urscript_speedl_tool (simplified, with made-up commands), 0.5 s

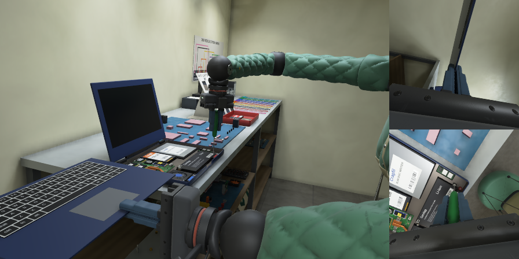R 87 235 1030, 0 100 0, 93 0 37, 17. L -99 254 456, -93 0 37, 0 -100 0, 3. Base. Camera 343, 1 23 97, 100 -6 0

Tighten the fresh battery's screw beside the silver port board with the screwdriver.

right: speedl(in_tool([-0.001, 0.000, 0.012, 0.00, 0.00, -1.03]), a=5)
right: rq_move(255)
left: speedl(in_tool([0.000, 0.001, -0.001, 0.00, 0.00, 0.00]), a=5)
left: rq_move(255)
set_base([0.000, 0.000, 0.000])
